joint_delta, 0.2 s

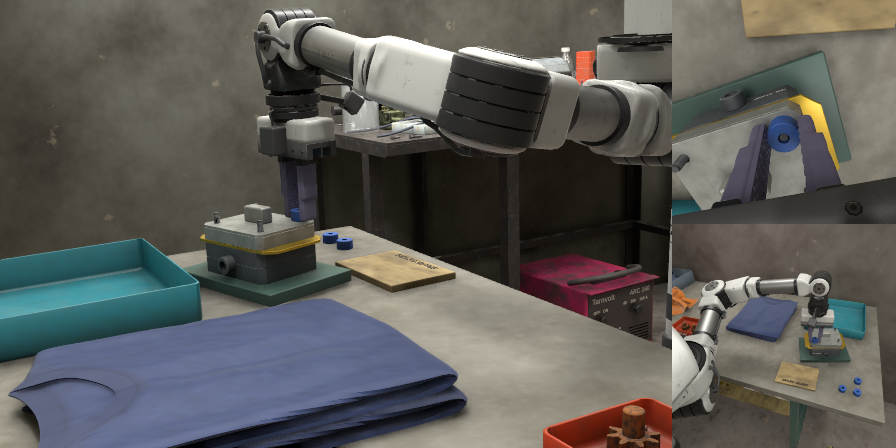R joints -49 98 76 111 77 99 81, 684 -63 100, 0 -1 -100, -56 83 -1, 23. Torso joints 584. Base. Camera 696 1056 328, -5 -97 -22, -100 6 -6

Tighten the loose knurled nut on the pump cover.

R494514506502491489784477 T498 B500500500
